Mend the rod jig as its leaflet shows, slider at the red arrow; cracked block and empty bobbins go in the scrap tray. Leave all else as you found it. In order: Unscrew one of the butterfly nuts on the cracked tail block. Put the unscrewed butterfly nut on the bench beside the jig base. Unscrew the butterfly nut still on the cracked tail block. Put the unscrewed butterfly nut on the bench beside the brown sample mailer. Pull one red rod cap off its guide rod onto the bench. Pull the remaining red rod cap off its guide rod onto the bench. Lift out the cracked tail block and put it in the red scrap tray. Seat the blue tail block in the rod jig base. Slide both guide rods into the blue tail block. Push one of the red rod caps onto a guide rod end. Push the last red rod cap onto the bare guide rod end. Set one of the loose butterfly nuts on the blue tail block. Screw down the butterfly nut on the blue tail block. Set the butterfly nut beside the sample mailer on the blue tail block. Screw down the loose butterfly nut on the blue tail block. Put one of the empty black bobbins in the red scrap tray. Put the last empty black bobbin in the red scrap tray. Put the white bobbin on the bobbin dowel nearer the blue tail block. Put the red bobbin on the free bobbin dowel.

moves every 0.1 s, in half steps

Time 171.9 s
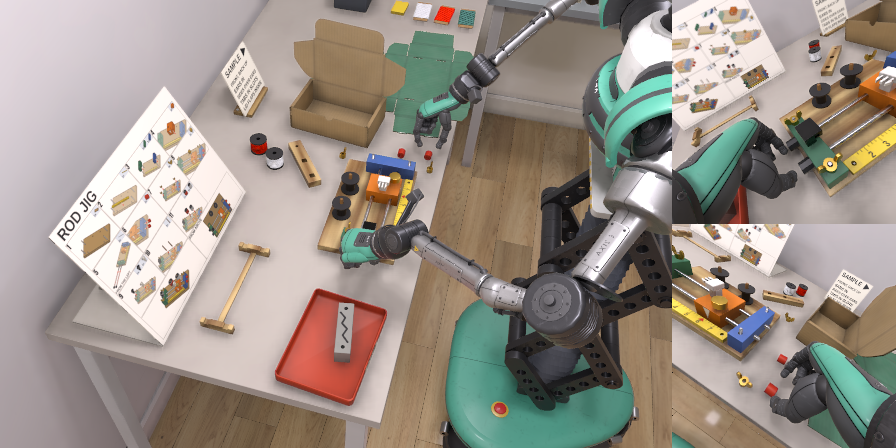C549 R563781563497597475401500514018t515524625i515570626m506544574r490540566l479539560e655693606 L518781471510597524592500461015t515474624i515432625m507456575r490460566l479461559e588709386

Rt500501500i500499500m500499500r500500499l500499500
Ri500501500r499500500l500500501
Rm500500501r500500501l500500501
hold
R499500497
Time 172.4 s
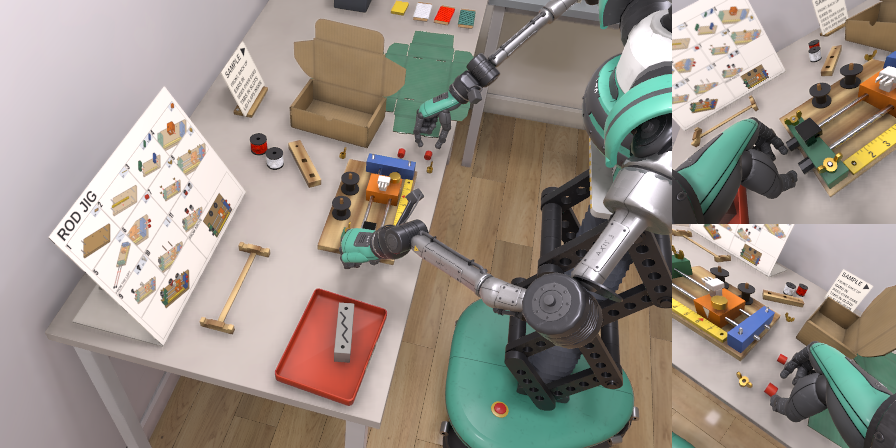C549 R563781563497597475401500514016t515525625i515568626m507543575r490540566l479539560e655693606 L518781471510597524592500461015t515474624i515432625m507456575r490460566l479461559e588709386

hold
hold
hold
R501502498500506500500
R501502498500512500500
R502504496499518502500
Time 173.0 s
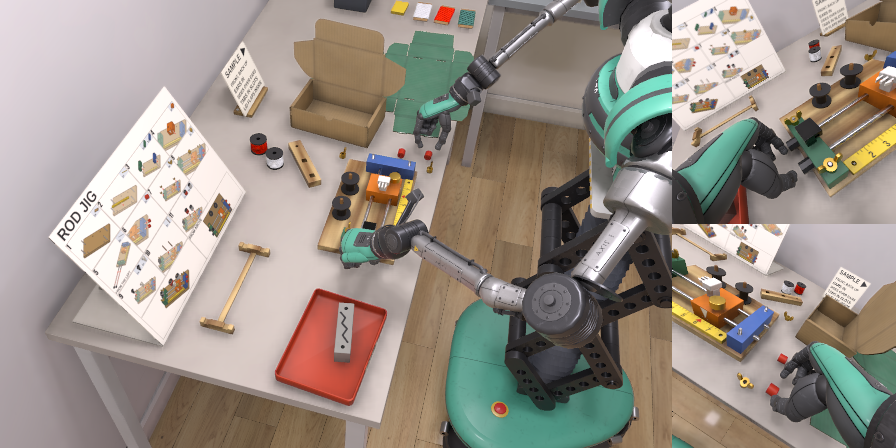C549 R563781562496597475402500519016t515525625i515569626m507544575r490540566l479539560e655694606 L518781471510597524592500461015t515474624i515432625m507456575r490460566l479461559e588709386

R502508495500522500500
R502516495500520500500
R501522498500512500500
R500524500500506500500
R500520500 L500500500
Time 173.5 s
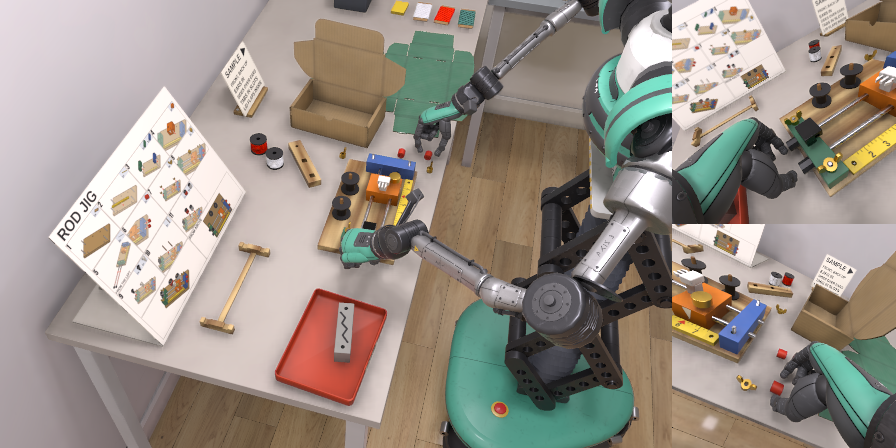C549 R563786561492597475405500532016t515525625i515569626m507544575r490540566l479539560e656700604 L518781471510597524592500461015t515474624i515432625m507456575r490460566l479461559e588709386

hold
R500502500
hold
hold
Rt500507500i500494500
hold
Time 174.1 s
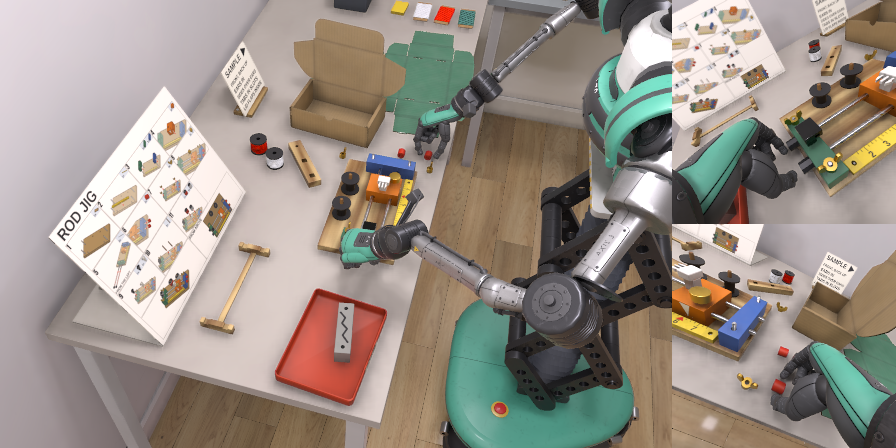C549 R563787561492597475405500532012t515528625i515566626m507544575r490540566l479539560e656700603 L518781471510597524592500461015t515474624i515432625m507456575r490460566l479461559e588709386

Rt500506500i500494500
Rt500506500i500494500
Rt500501500i501494500
Rt501504498i501495498m500500499r500500499l500500499
Rt501510496i502491496m500500497r500500497l500500498
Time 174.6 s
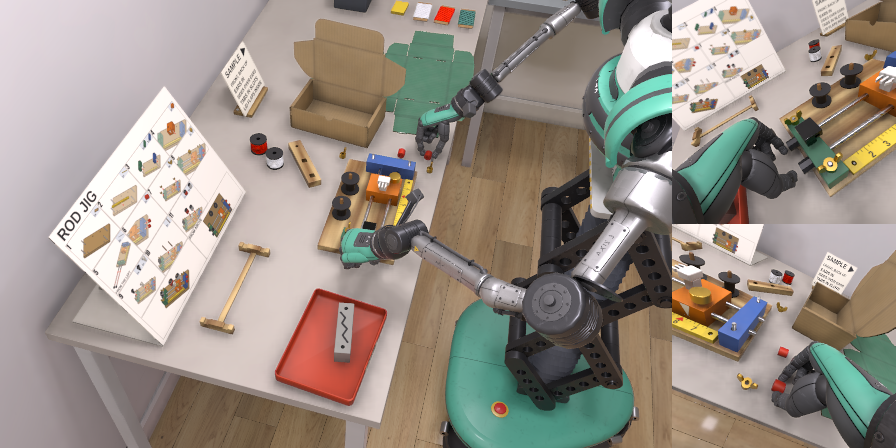C549 R563787561492597475405500532006t515531625i516561626m507544574r490540566l479539560e656700603 L518781471510597524592500461015t515474624i515432625m507456575r490460566l479461559e588709386

Rt502517495i502487495l501500497
R500498500t501516495m500500497r500500497
R500494500m500500497r500500497l501501497
R500488500t501513496m500500497r500500497
R500482500m500500497r500500497l500500498
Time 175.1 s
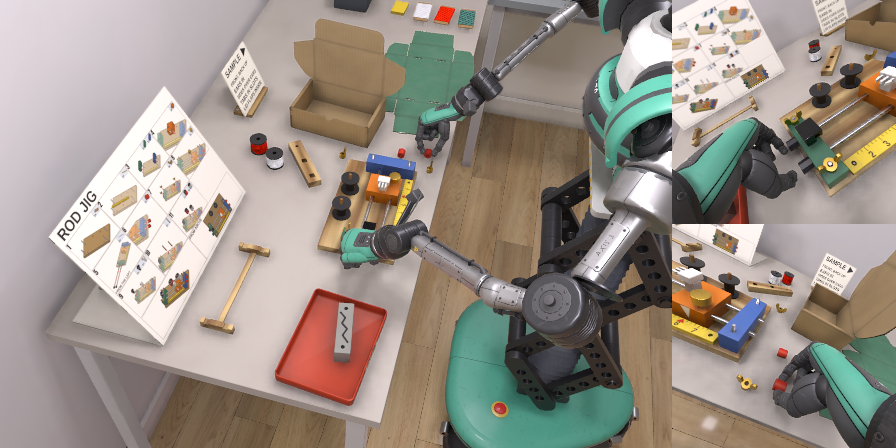C549 R563786561492597475405500532004t515533624i516561625m507544569r490540561l479540555e656700603 L518781471510597524592500461015t515474624i515432625m507456575r490460566l479461559e588709386

R500480500m500500497r500500497l500500498
R500478500
R501484498m500500497r500501497l500501498
R500492500
Rt502513496m500500497l500501498
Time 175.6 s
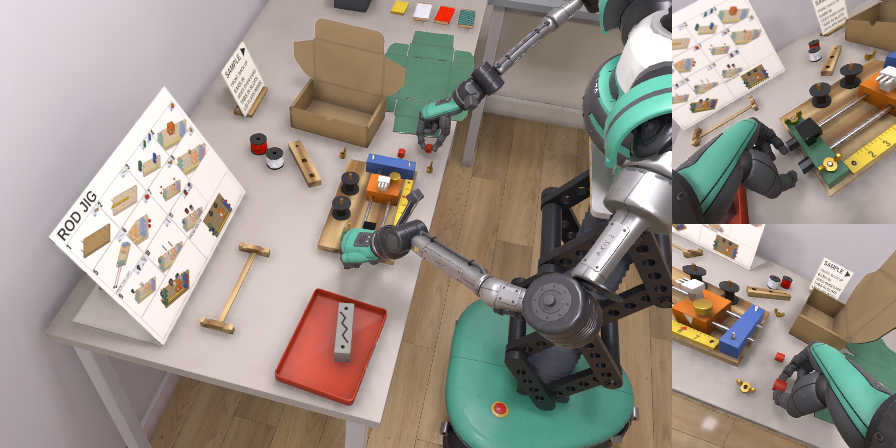C549 R563782561492597476405500532004t515533624i516561625m507544565r490541557l479541552e656697605 L518781470510597524592500461015t515474624i515432625m507456575r490460566l479461559e588709386

Rr499501499
hold
R495500498m500501499r499501499l500501499
R479498493
R458498490500498500500
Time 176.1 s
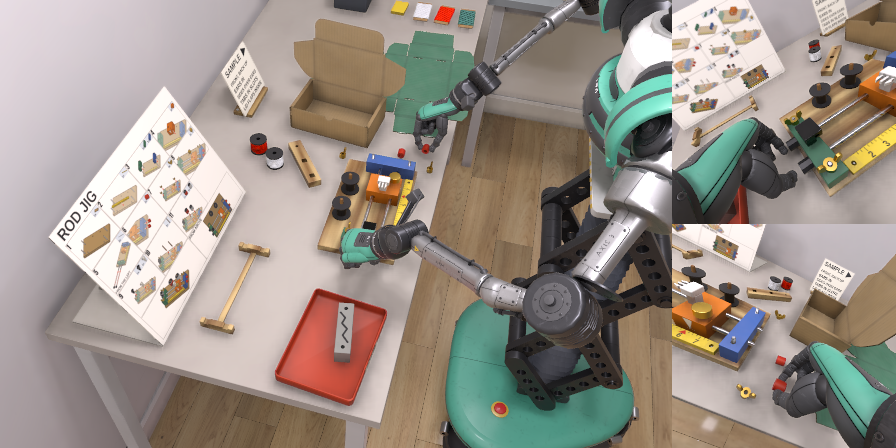C549 R560782560492597475405500532005t515533624i516561625m507545563r490542556l478542551e655699604 L518781471510597524592500461015t515474624i515432625m507456575r490460566l479461559e588709386

R440498487e455522487
R429496482499498502500
R421494481499496502500
R427496481
R439496484500498500500
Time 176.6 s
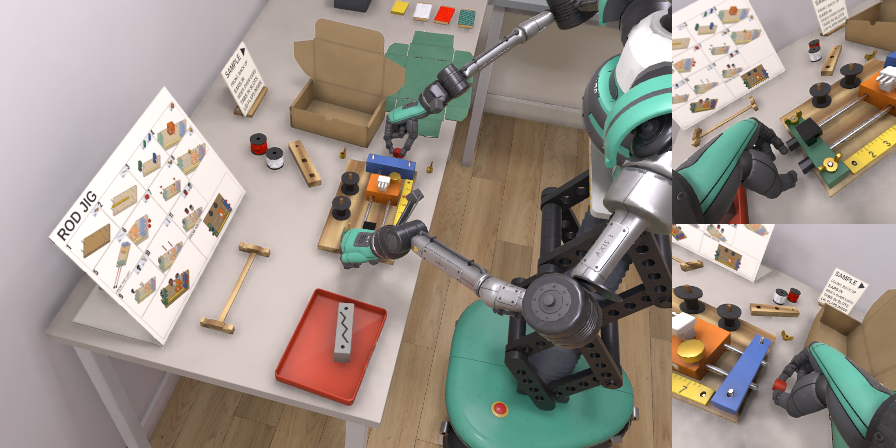C549 R541781556492596474404500529005t515533624i516561625m507545563r490542556l478542551e641705599 L518781471510597524592500461015t515474624i515432625m507456575r490460566l479461559e588709386

R456496490
R470498493499498502500
R485498495
R494498499
hold
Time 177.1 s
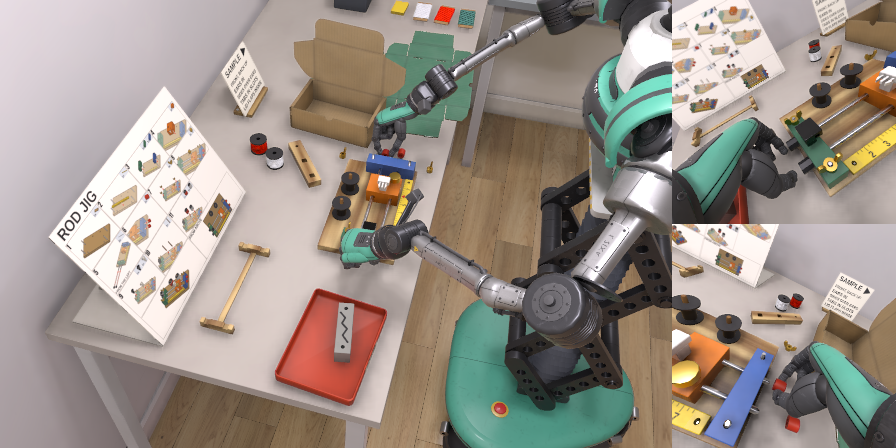C549 R535780555492596474404500528005t515533624i516561625m507545563r490542556l478542551e636707596 L518781471510597524592500461015t515474624i515432625m507456575r490460566l479461559e588709386

hold
R501500498
hold
R503498497498500499500 L502500505500502500500
R503498497
R502498496
R499498493 L499498502
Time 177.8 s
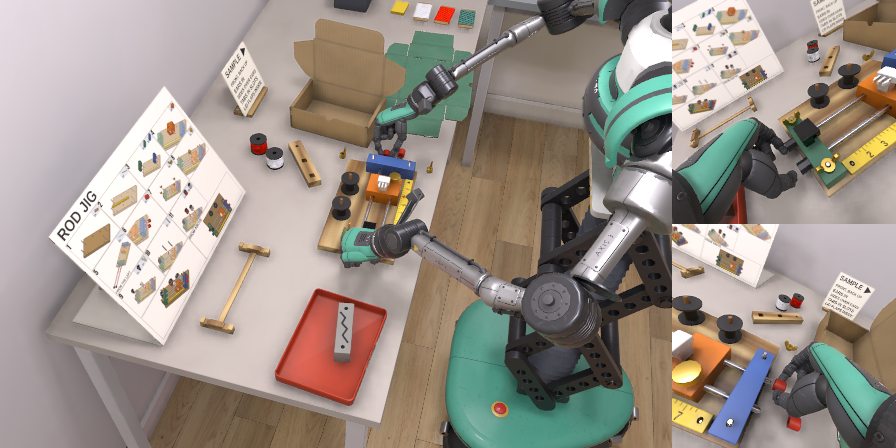C549 R536780554492596473404500528005t515533624i516561625m507545563r490542556l478542551e636707596 L519781471510597524592500460015t515474624i515432625m507456575r490460566l479461559e588709386

R499498488
R497500488 L500500500
R497500488
R498500490
R499500493
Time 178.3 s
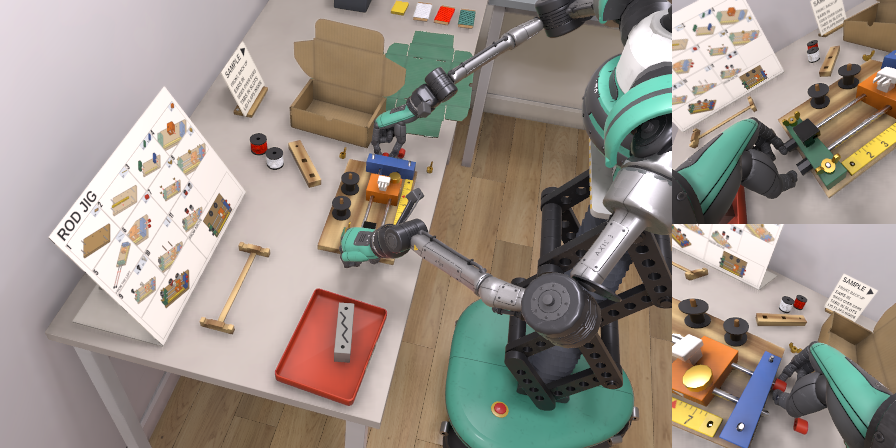C549 R535780551492596473404500528005t515533624i516561625m507545563r490542556l478542551e635709595 L519781471510597524592500460015t515474624i515432625m507456575r490460566l479461559e588709387

hold
hold
hold
Rt501507498i501493498
Rt500501500i500499500
Rt500499500i500501500
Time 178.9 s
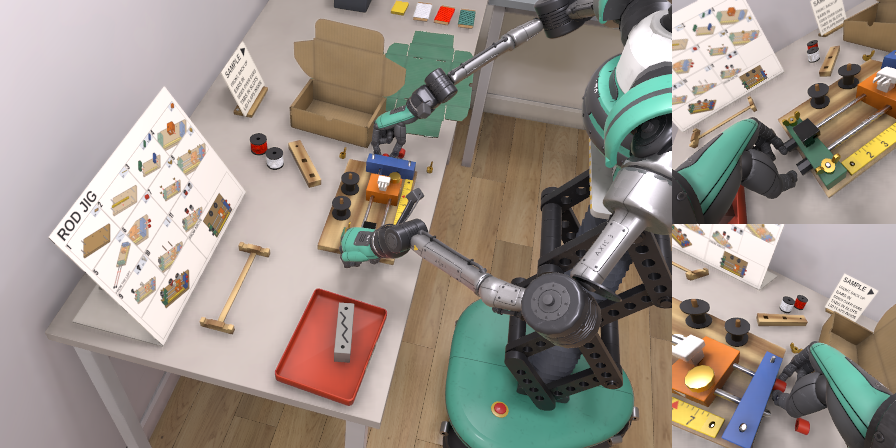C549 R535780551492596473404500528006t515532624i515562626m507545563r490542556l478542551e635709595 L519781471510597524592500460015t515474624i515432625m507456575r490460566l479461559e588709387

Rt500499500i500502500
Rt500498500i500502500
Rt500497500i500502500
Rt500495500i499504500m500498503r500500503l500499503
Rm500498505r500499503
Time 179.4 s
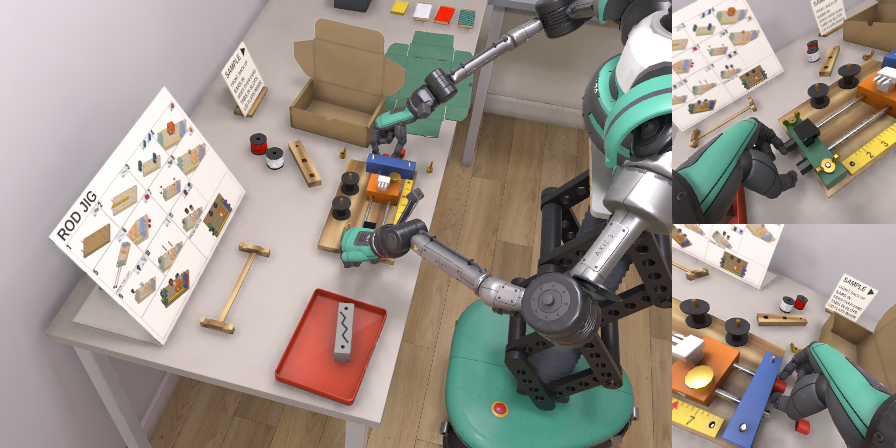C549 R535780551492596473404500528011t515529624i515565626m507544564r490542557l478542551e635709595 L519781471510597524592500460015t515474624i515432625m507456575r490460566l479461559e588709387

Rm499499508r500498507l501498506
Ri500501500l501499503
Rm500500504r500500503l500500503
Rm500500502r500500502l500500502
R505498509m500500502r500500502
